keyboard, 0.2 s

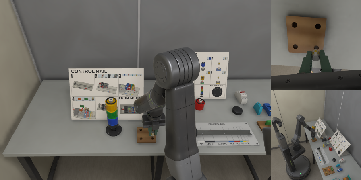R 92 857 682, 0 100 0, 99 0 17, 17. Base. Camera 918, 0 64 77, 100 0 0

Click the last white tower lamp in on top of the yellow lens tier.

> a8 r42 w3 x6
